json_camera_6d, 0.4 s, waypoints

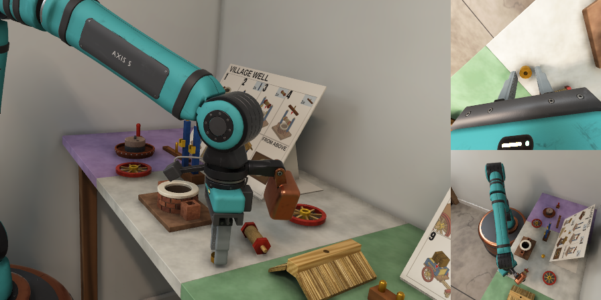R -11 168 735, -8 95 29, -16 -30 94, 37. Camera 396, 8 -95 -29
{"arm": {"position": [-0.011, 0.168, 0.735], "rotation": [-0.984, -0.033, -0.175, -0.157, -0.303, 0.940], "gripper": 0.037}}

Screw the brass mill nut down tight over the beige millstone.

{"arm": {"position": [-0.011, 0.178, 0.739], "rotation": [-0.984, -0.028, -0.173, -0.157, -0.297, 0.942], "gripper": 0.037}}
